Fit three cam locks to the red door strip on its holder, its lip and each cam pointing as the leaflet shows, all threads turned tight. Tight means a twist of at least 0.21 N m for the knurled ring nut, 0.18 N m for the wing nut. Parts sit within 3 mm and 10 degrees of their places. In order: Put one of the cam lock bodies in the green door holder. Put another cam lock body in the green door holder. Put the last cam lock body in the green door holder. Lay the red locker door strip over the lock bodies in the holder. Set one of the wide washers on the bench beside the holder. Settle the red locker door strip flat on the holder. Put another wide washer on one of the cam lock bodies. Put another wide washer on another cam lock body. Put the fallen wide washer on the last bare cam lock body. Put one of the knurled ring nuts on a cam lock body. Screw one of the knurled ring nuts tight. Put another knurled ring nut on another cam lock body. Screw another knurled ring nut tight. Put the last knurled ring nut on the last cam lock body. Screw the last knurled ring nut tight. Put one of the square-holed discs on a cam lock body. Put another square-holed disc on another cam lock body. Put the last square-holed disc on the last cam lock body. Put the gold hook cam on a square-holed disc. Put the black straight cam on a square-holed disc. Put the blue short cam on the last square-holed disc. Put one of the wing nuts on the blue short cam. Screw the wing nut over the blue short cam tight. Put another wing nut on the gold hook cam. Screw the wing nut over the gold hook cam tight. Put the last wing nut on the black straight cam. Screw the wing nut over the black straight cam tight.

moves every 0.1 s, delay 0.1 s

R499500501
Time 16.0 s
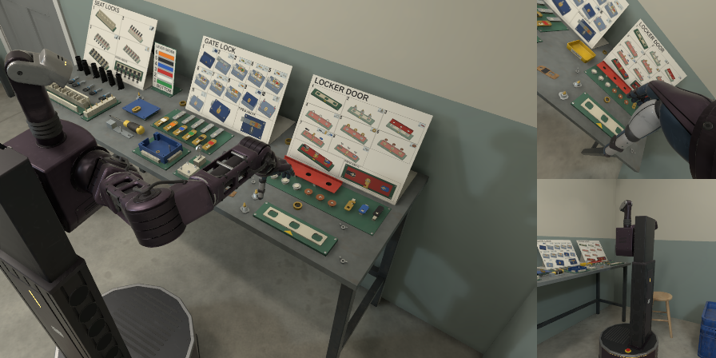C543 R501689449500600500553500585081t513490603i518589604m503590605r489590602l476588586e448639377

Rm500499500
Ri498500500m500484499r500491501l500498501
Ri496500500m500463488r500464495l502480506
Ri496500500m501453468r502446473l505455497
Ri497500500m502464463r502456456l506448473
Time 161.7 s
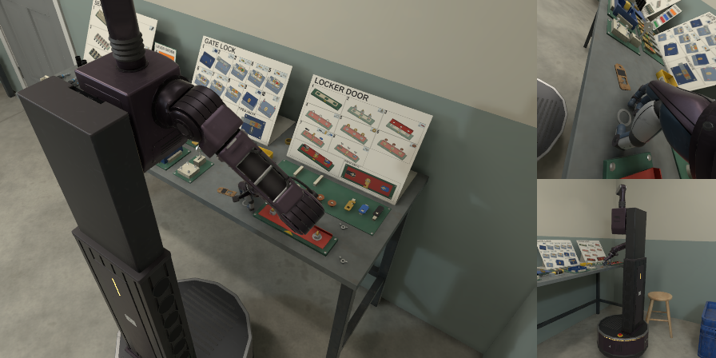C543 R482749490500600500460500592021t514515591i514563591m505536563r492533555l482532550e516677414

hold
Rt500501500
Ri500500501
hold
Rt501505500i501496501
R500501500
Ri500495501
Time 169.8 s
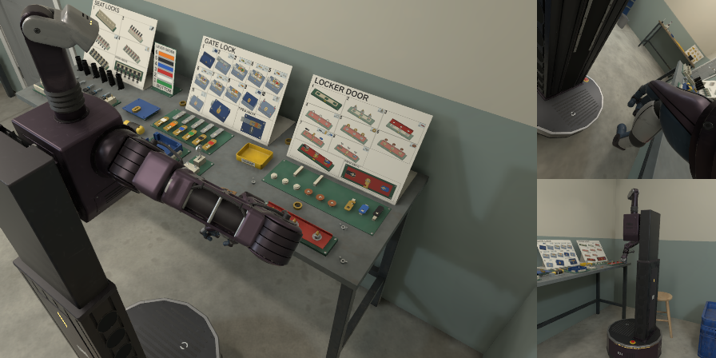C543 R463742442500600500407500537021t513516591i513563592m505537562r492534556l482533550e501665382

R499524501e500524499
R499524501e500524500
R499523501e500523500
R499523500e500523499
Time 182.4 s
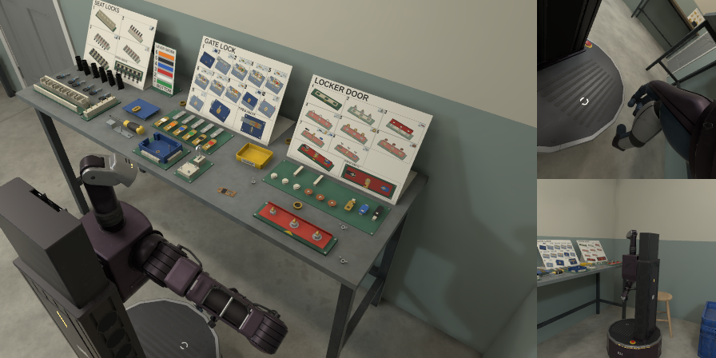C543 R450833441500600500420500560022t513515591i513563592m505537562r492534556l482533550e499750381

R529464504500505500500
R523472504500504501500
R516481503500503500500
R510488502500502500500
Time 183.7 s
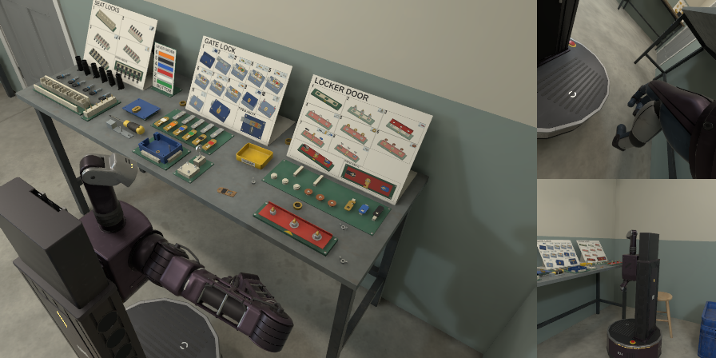C543 R463815442500600500425500566022t513515591i513563592m505537562r492534556l482533550e499735376

R499481500e500480500
R499477501e500477500
R500473501e500474499
R499470500e500471498
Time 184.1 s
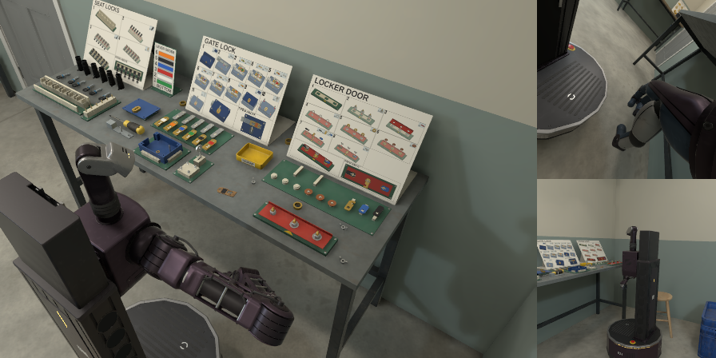C543 R463807442500600500425500566022t513515591i513563592m505537562r492534556l482533550e499726376

R499471500e500473498
R500478501e500478499
R500479501e500479500
R499478500e500477500
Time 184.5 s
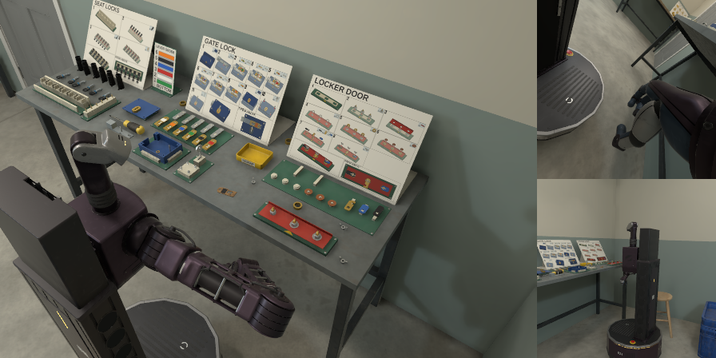C543 R463796442500600500425500566022t513515591i513563592m505537562r492534556l482533550e499717376

R499476500e500476499
R499479500e500479499
R500482501e500482500
R499482501e500482500
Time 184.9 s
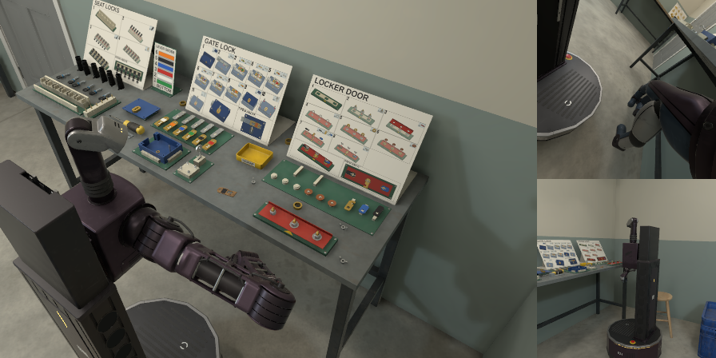C543 R463787442500600500425500566022t513515591i513563592m505537562r492534556l482533550e499708375

R499480501e500480500
R499479500e500479499
R500482500e500481500
R499482500e499482499
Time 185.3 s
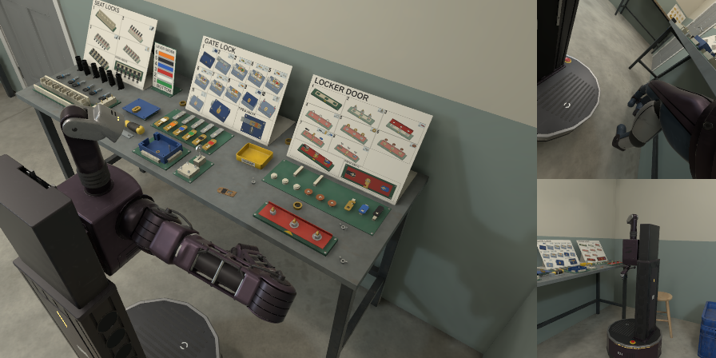C543 R463780442500600500425500566022t513515591i513563592m505537562r492534556l482533550e499700375

R499481501e500481500
R499481501e500480500
R500479501e500478500
R499477500e500476499
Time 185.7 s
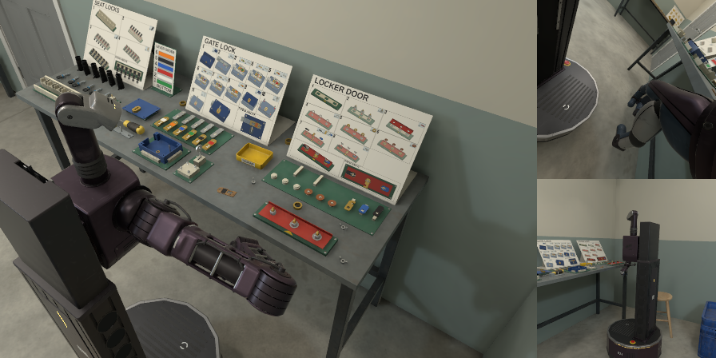C543 R463772442500600500425500566022t513515591i513563592m505537562r492534556l482533550e499692376

R499477501e500477500
R499477501e500477500
R499477501e500477500
R499477500e500476499
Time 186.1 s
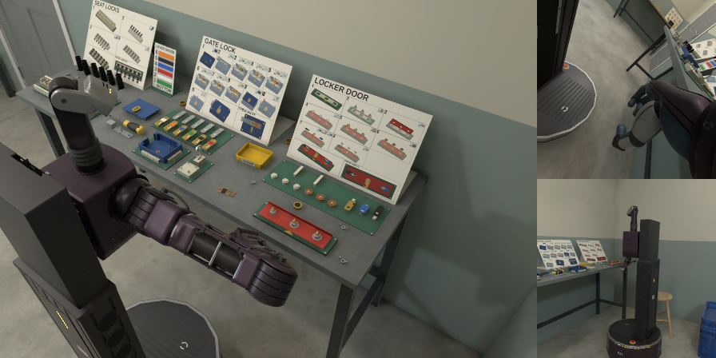C543 R463763442500600500425500566022t513515591i513563592m505537562r492534556l482533550e499683376

R499478500e500477499
R500478501e500478499
R500479501e500479500
R499480501e500479500
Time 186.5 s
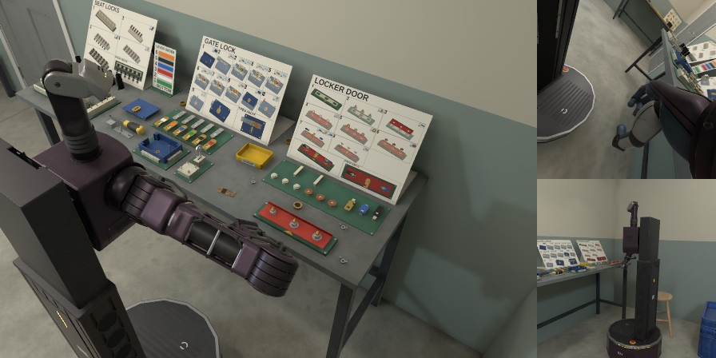C543 R463754442500600500425500566022t513515591i513563592m505537562r492534556l482533550e499674375

R499478501e500477500
R499476501e500476499
R499477500e500477499
R499480500e500480499
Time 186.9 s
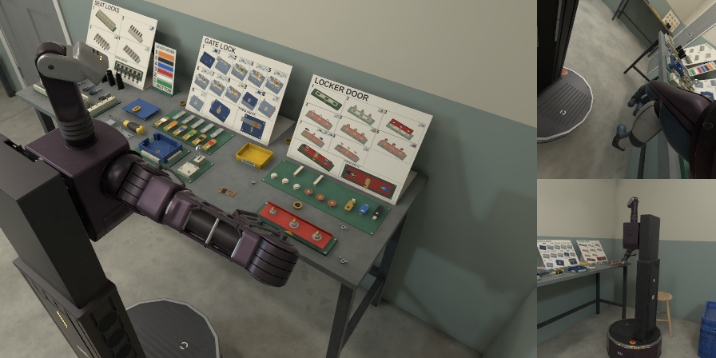C543 R463745442500600500425500566022t513515591i513563592m505537562r492534556l482533550e499665376

R499483501e500482500
R499485501e500483501
R499489501e500486501
R500492501e500490501
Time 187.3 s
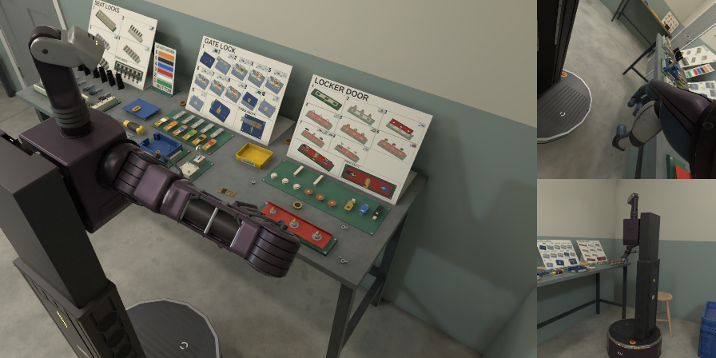C543 R463739442500600500425500566022t513515591i513563592m505537562r492534556l482533550e499659376

hold
hold
R499499501
R499494502
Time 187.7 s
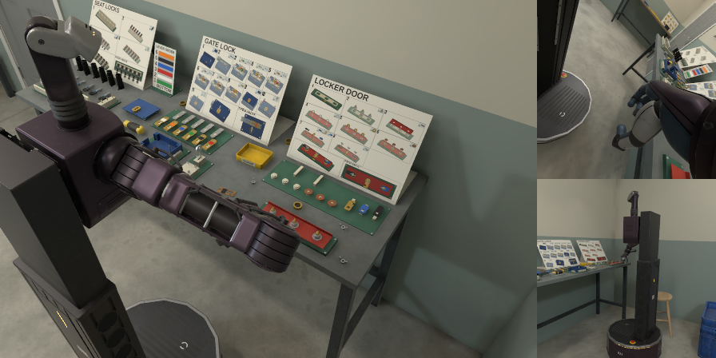C543 R463737442500600500425500566022t513515591i513563592m505537562r492534556l482533550e500658376

R500490506
R505489519500503500500
R510492534500507500500
R516496550500512500500
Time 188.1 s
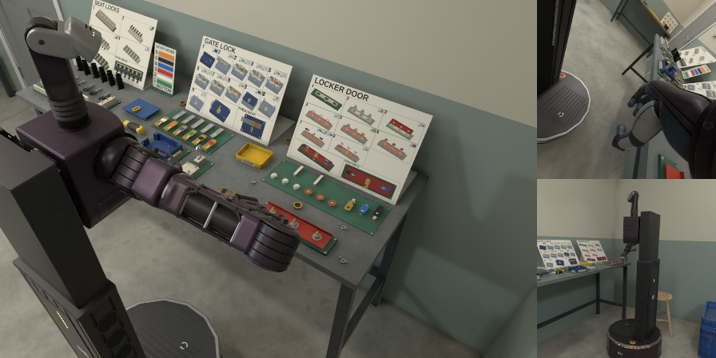C543 R464734447500600500427500568022t513515591i513563592m505537562r492534556l482533550e501660379

R518498558500516500500
R520499563500520500500
R520499564500522499500
R520500564500522499500
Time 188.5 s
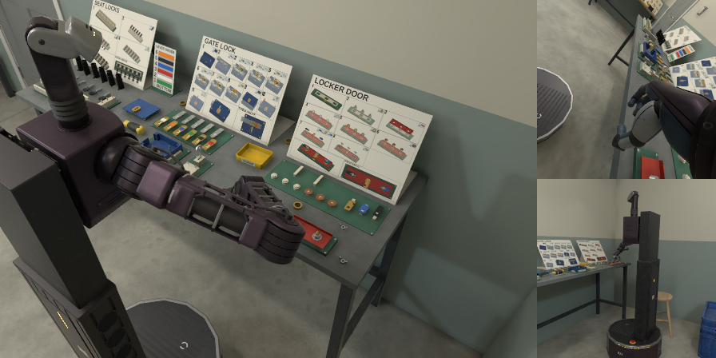C543 R472734470499600500445500583022t513515591i513563592m505537562r492534556l482533550e504671393

R520500563501522499500
R520499564501523499500e499519546
R520500563501522499500
R519503559501519499500
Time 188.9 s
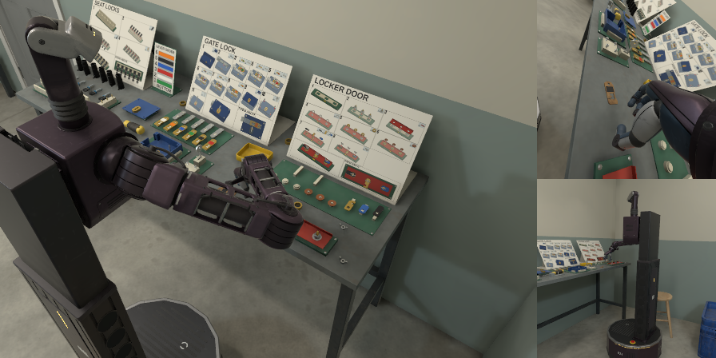C543 R482734498500600500475500597022t513515591i513563592m505537562r492534556l482533550e503679412

R516508550500515499500
R510516534500511499500
R505523518501508499500
R502522506501504499500
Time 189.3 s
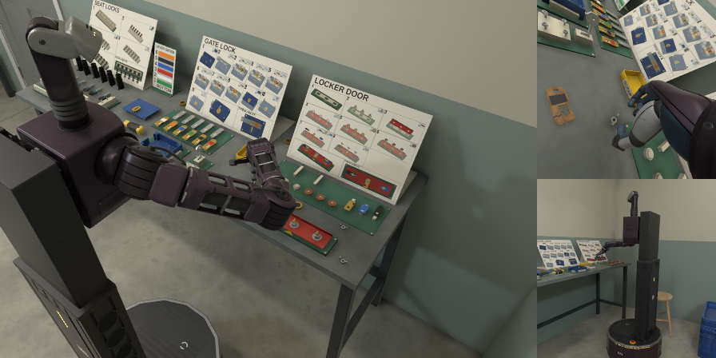C543 R487739513499600500492500600022t513515591i513563592m505537562r492534556l482533550e500685425

R500515501
R499507499
R499503500
hold
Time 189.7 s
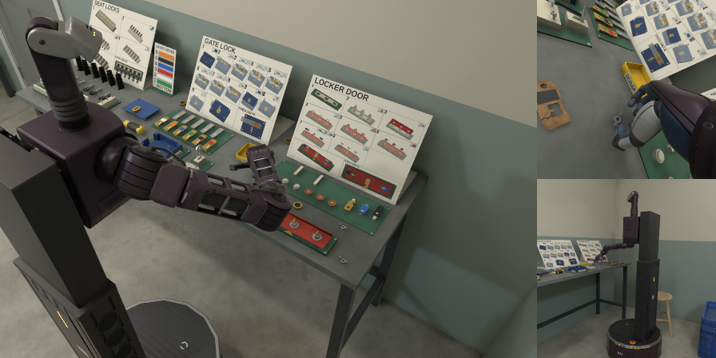C543 R487743513500600500493500600022t513515591i513563592m505537562r492534556l482533550e498687425

hold
hold
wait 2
R498499499
hold
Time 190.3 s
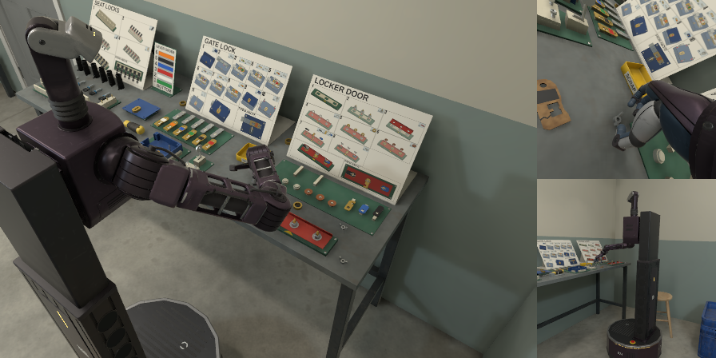C543 R487744513500600500493500600022t513515591i513563592m505537562r492534556l482533550e498687425

R498499500
hold
hold
hold
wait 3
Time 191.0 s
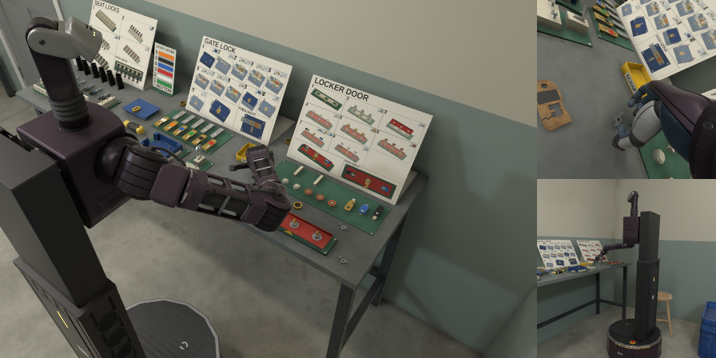C543 R487743513500600500493500600022t513515591i513563592m505537562r492534556l482533550e498687425

R500502500500499500500
R501505500500498500500
R500509500
R499511499500499500500
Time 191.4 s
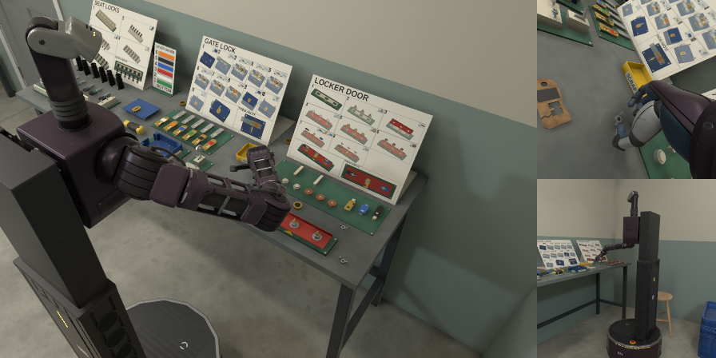C543 R488745513500600500491500600022t513515591i513563592m505537562r492534556l482533550e498687426

R499509499
R499506500
hold
hold
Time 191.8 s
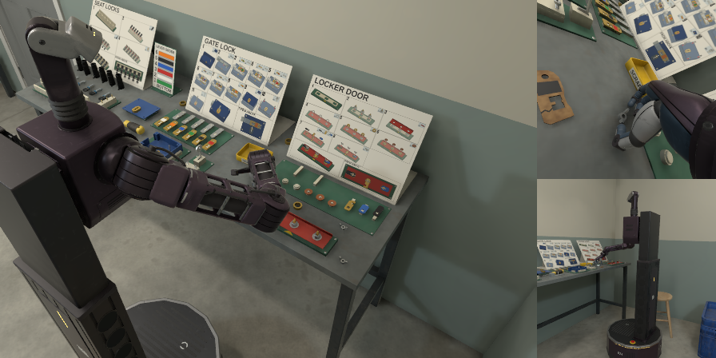C543 R488748513500600500491500600022t513515591i513563592m505537562r492534556l482533550e497688426

hold
Rt501505500i501495500
hold
Ri501495500
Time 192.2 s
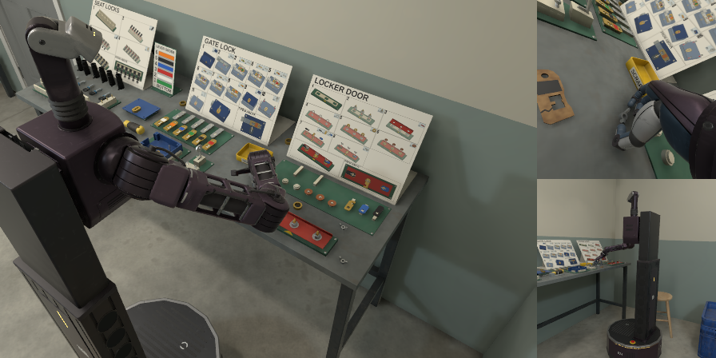C543 R488748513500600500491500600018t514517591i514561592m505537562r492534556l482533550e497688426

Rt500503500i500495500
Rt500499500i500499500
Rt500500499i500497499r500500499l500500499
Rt500502498i501496498m500500497r500500497l501500498
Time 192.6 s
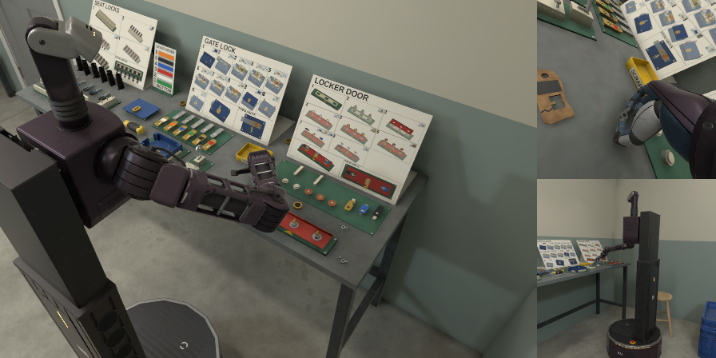C543 R488748513500600500491500600015t514519591i514557592m505537562r492534556l482533550e497688426

Ri501497498
Rt500505499i501495499l501500498
Rt500504499m500500497r500500498l500500498
Rr500500498l500500498
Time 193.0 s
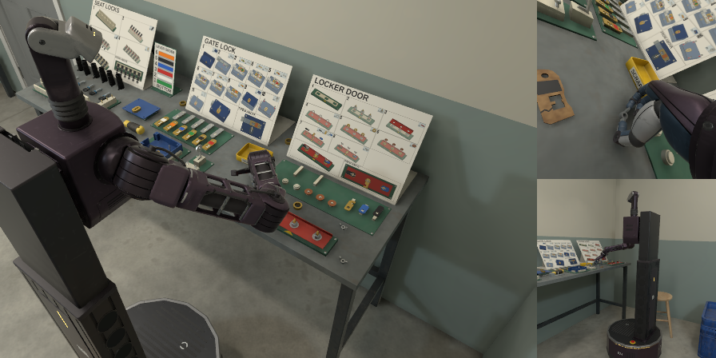C543 R488748513500600500491500600014t514520590i515556591m505537559r492534553l482533548e497688426

Rm500500497r500500498l500500498
hold
R499498500m500500498r500501498l500501498
R499494500
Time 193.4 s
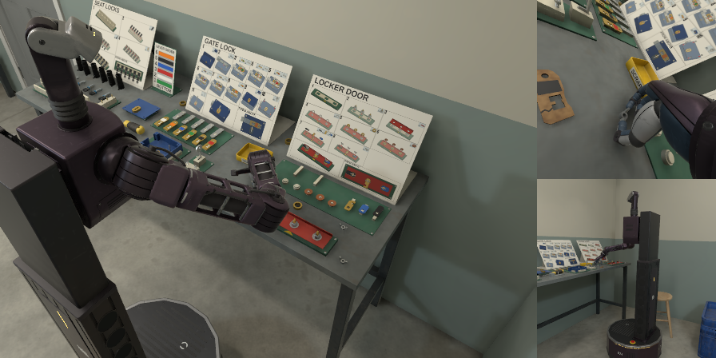C543 R488748513500600500491500600013t514521590i515557592m505537556r492534550l482533545e497688426

R499486499500499500500
R499476498
R496473490500496500500m500501499r500501499
R490477476500491500500
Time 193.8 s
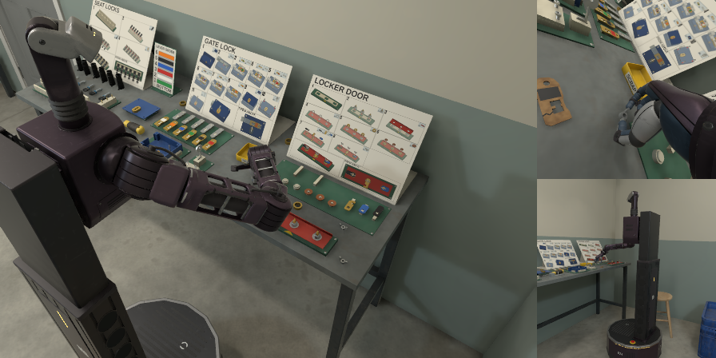C543 R487740512500600500489500599013t514521590i515557592m505537555r492535549l482534544e500685424

R486485462500487500500
R484493454499484500500
R483499451499482500500
R482501450500480500500
